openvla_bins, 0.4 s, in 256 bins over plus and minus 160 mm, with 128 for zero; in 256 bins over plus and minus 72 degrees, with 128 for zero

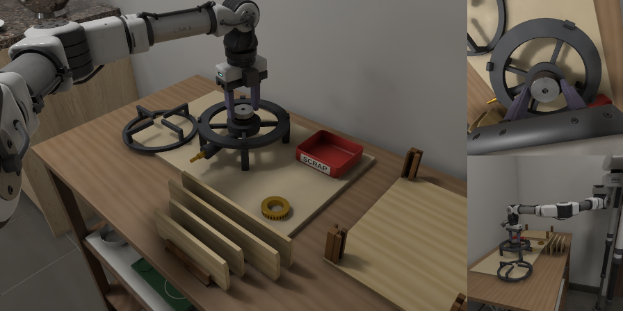R 23 -111 927, 5 81 59, 84 -35 41, 58. Base. Camera 1329, -5 -81 -59

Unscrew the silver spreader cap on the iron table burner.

128 128 128 131 194 176 133 128 128 128
